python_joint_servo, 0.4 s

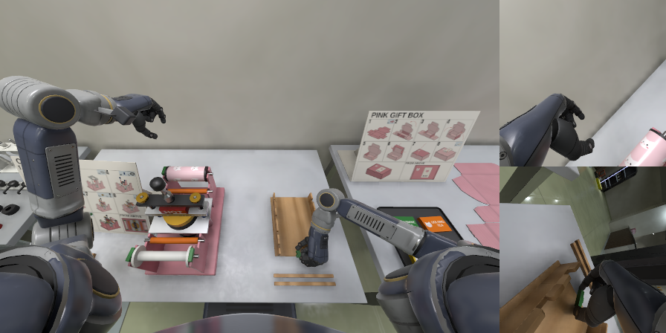R joints 72 57 -119 101 90 -93 -161, 219 -186 755, -7 46 -88, -98 -18 -1, 18, tips 10 20 124, 16 62 125, 6 43 70, -10 40 62, -21 39 56. L joints 55 60 -36 112 56 -95 8, 500 270 1097, 25 -7 -97, -93 25 -26, 25, tips 15 -19 124, 15 -75 126, 6 -43 74, -10 -40 66, -21 -39 59. Torso joints 559. Base. Head 0 52. Camera 108 0 1413, 61 0 -79, 0 -100 0
right.servo_j([1.258, 1.000, -2.079, 1.759, 1.575, -1.628, -2.815])
right.gripper.move(0.018)
right.move_thumb(0.010, 0.020, 0.124)
right.move_index(0.016, 0.062, 0.125)
right.move_middle(0.006, 0.043, 0.070)
right.move_ring(-0.010, 0.040, 0.062)
right.move_little(-0.021, 0.039, 0.056)
left.servo_j([0.957, 1.042, -0.635, 1.956, 0.984, -1.662, 0.141])
left.gripper.move(0.025)
left.move_thumb(0.015, -0.019, 0.124)
left.move_index(0.015, -0.075, 0.126)
left.move_middle(0.006, -0.043, 0.074)
left.move_ring(-0.010, -0.040, 0.066)
left.move_little(-0.021, -0.039, 0.059)
torso.move(0.559)
base.move(0.000, 0.000, 0.000)
head.move(0.000, 0.908)

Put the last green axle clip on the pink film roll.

right.servo_j([1.251, 1.010, -2.049, 1.785, 1.607, -1.655, -2.763])
right.gripper.move(0.002)
right.move_thumb(0.016, 0.036, 0.122)
right.move_index(0.017, 0.052, 0.122)
right.move_middle(0.006, 0.043, 0.066)
right.move_ring(-0.010, 0.040, 0.058)
right.move_little(-0.021, 0.040, 0.053)
left.move_middle(0.006, -0.044, 0.074)
left.move_ring(-0.010, -0.040, 0.065)
left.move_little(-0.021, -0.039, 0.060)
head.move(-0.003, 0.906)
